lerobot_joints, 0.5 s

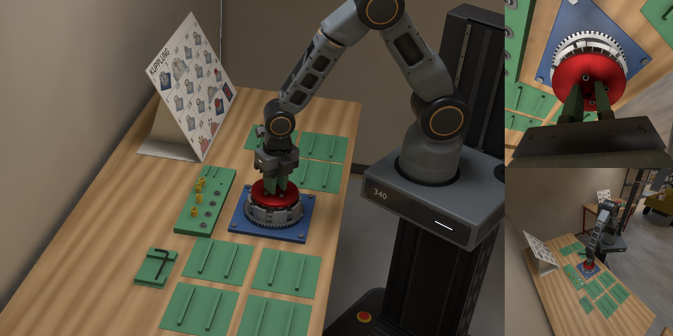R joints 45 29 124 0 28 61, 323 -259 92, 0 0 -100, -96 26 0, 21. Torso joints 591. Base. Camera 1421 600 1088, -63 -54 -56, -67 74 4
{"j1.pos": 44.6, "j2.pos": 28.5, "j3.pos": 123.7, "j4.pos": 0.2, "j5.pos": 28.1, "j6.pos": 60.6, "grip.pos": 23, "t1.pos": 591.4, "forward.pos": 0.0, "left.pos": 0.0, "turn_left.pos": 0.0}

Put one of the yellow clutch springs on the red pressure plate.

{"j1.pos": 44.6, "j2.pos": 28.1, "j3.pos": 123.7, "j4.pos": 0.2, "j5.pos": 28.5, "j6.pos": 60.6, "grip.pos": 39, "t1.pos": 591.4, "forward.pos": -0.1, "left.pos": 0.0, "turn_left.pos": 0.0}
